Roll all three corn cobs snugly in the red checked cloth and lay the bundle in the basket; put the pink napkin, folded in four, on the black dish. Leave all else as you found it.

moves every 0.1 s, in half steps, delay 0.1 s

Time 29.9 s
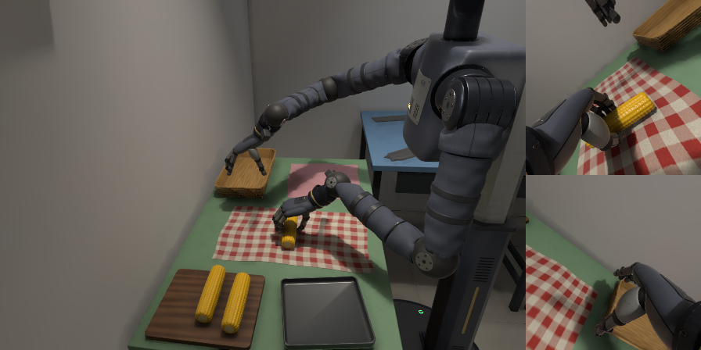C529 R475641514500600500401500516096t515488623i521606624m504606625r487607622l472604602e552591573 L509673477483598504596518481042t515482624i521425625m504425625r487426622l473428609e584640402

Lt500503500i500496500m500496500r500495500l500495500
Lt500507500i500493500m500493500r500492500l501492500
Ll500490500
Li500497500
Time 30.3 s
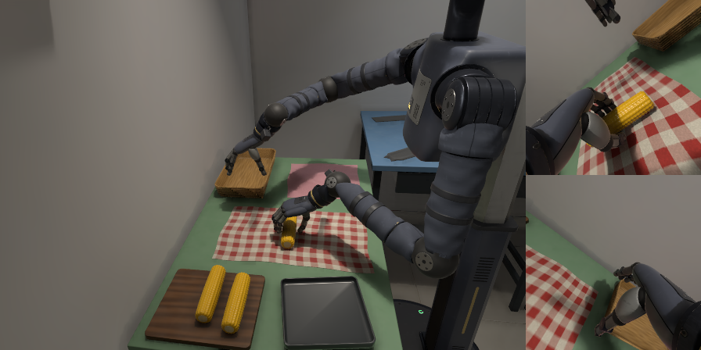C529 R475641514500600500401500516096t515488623i521606624m504606625r487607622l472604602e552591573 L509673477483598504596518481050t515485624i521420625m504421625r487421622l473422609e584640402

hold
hold
L500482500
L500450500
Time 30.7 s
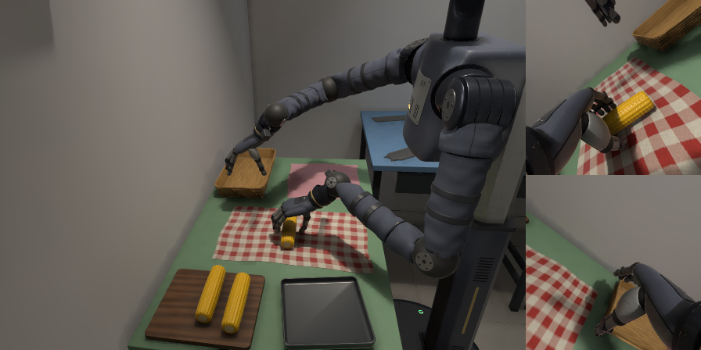C529 R475641514500600500401500516096t515488623i521606624m504606625r487607622l472604602e552591573 L509671477483598504596518481057t516489624i521417625m504417625r487417622l472415609e584640402

L488428485500500502500
L470422463500498504500e466492479
L447440435500498504500
L429474413500498504500
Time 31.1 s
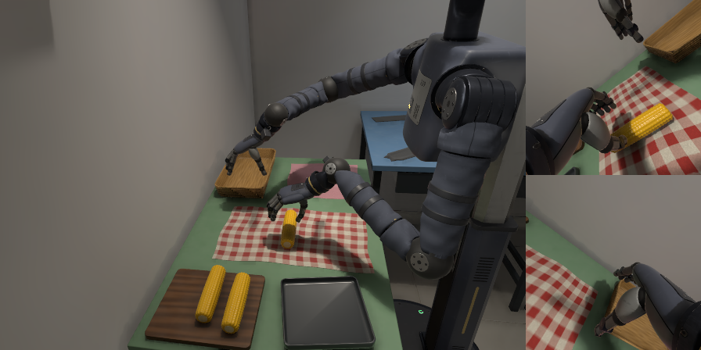C529 R476641514500600500401500516096t515488623i521606624m504606625r487607622l472604602e552591573 L505657472480598504596520481057t516489624i521417625m504417625r487417622l472415609e580640400

L420496404501498506500
L417502402501496508500
L417500402501496508500e479466432
L417502402503498508500
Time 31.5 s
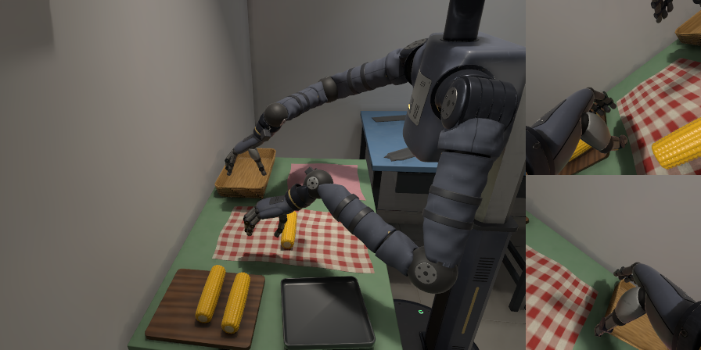C529 R475641514500600500401500516096t515488623i521606624m504606625r487607622l472604602e552592573 L487656451476597504596524484057t516489624i521417625m504417625r487417622l472415609e574635387

L417502400503498508500
L419502400501496506500
L420500404501496506500
L422502408501496508500
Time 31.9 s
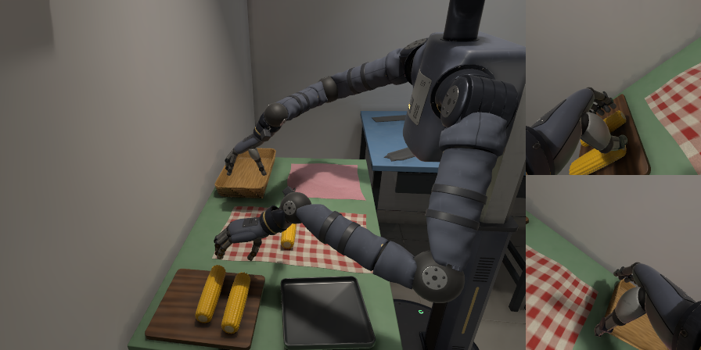C529 R475641514500600500401500516096t515488623i521606624m504606625r487607622l472604602e552591573 L469656429472596505595529486057t516489624i521417625m504417625r487417622l472415609e570627374

L433500418
L451500439500498504500
L470500463
L488500485500500502500
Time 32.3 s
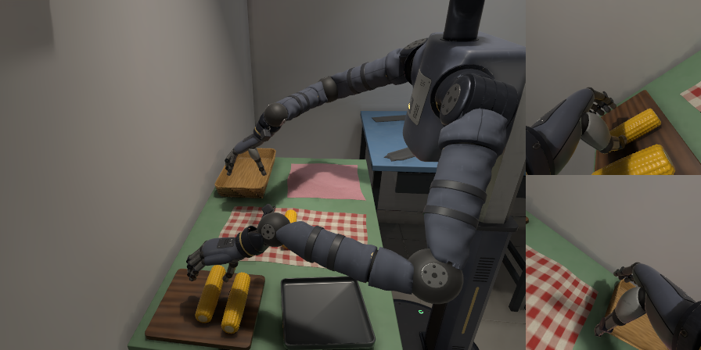C529 R475641514500600500401500516096t515488623i521606624m504606625r487607622l472604602e552591573 L456657413468595505594532487057t516489624i521417625m504417625r487417622l472415609e565620368

hold
hold
hold
L500520500500502500500
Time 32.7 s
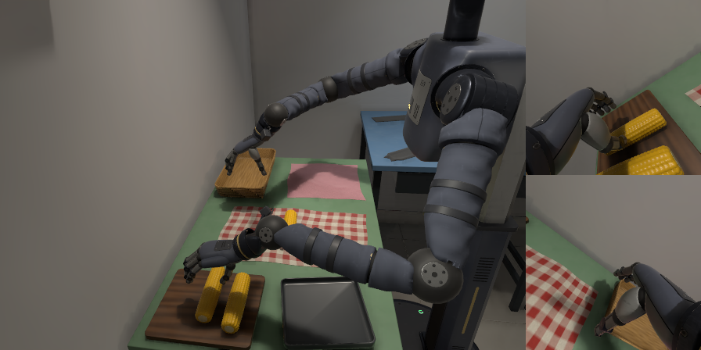C529 R475641514500600500401500516096t515488623i521606624m504606625r487607622l472604602e552591573 L455656412468594505594533487057t516489624i521417625m504417625r487417622l472415609e564620368

L500540500500504500500
L500546502
L500544500
L502538500
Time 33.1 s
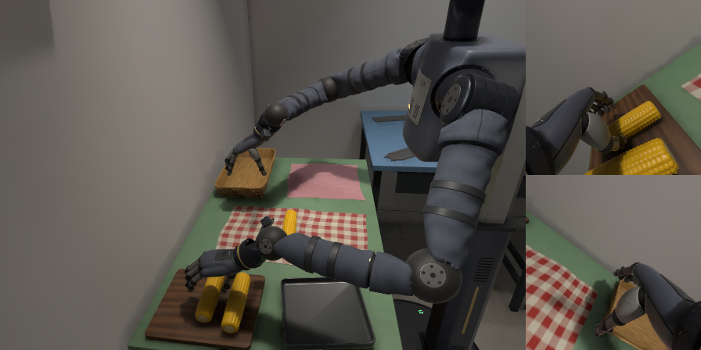C529 R475641514500600500401500516096t515488623i521606624m504606625r487607622l472604602e552591573 L455664412468595505593533486057t516489624i521417625m504417625r487417622l472415609e565621369

L502528500
L502518502t499501500
L500506500
hold
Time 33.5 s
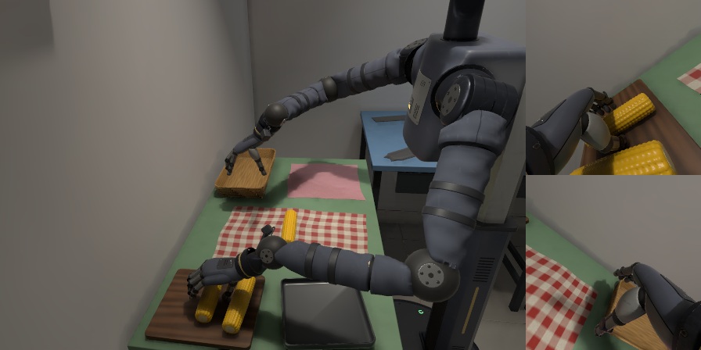C529 R475641514500600500401500516096t515488623i521606624m504606625r487607622l472604602e552591573 L455670412468595505593533486057t515489624i521417625m504417625r487417622l472415609e565623371

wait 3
Lt500491500i500508500m500508500r500508500l500508500
Lt500488500i500512500m500512500r500512500l500511500
Lt500488500i500512500m500512500r500512500l500511500
Lt500499500i500499500m500497500r500501500l500502500
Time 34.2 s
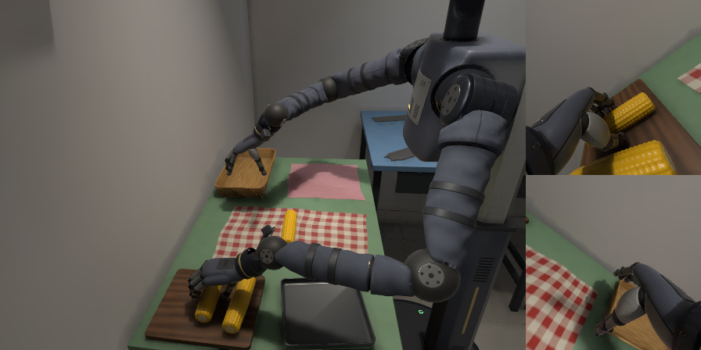C529 R475641514500600500401500516096t515488623i521606624m504606625r487607622l472604602e552591573 L455670412468595505593533486044t515484625i521425626m504425625r487425622l472424609e565623371

Lt501491498i500500499m500496499r501500500
Lt501483497i499504499m500498499
Lt501482496i499507498m500503499r501503499
Lt500482496i499512498m500506499r500504499l500501500
